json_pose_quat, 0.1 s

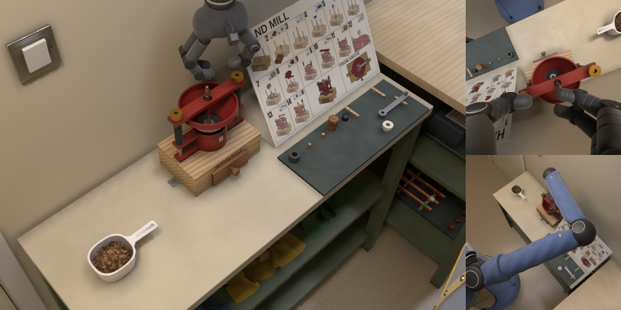R 757 -230 271, 1 0 -100, 64 77 0, 36, tips 0 -30 158, 15 29 160, -15 29 160. Base. Camera 243 515 1095, 34 -53 -78, -84 -55 0
{"arm": {"position": [0.757, -0.230, 0.271], "rotation": [0.004, 0.340, 0.941, 0.001], "gripper": 0.036, "thumb": [0.000, -0.030, 0.158], "index": [0.015, 0.029, 0.160], "middle": [-0.015, 0.029, 0.160]}, "base": [0.000, 0.000, 0.000]}

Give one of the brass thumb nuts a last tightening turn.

{"arm": {"position": [0.759, -0.218, 0.278], "rotation": [0.003, 0.210, 0.978, 0.002], "index": [0.015, 0.030, 0.160]}}
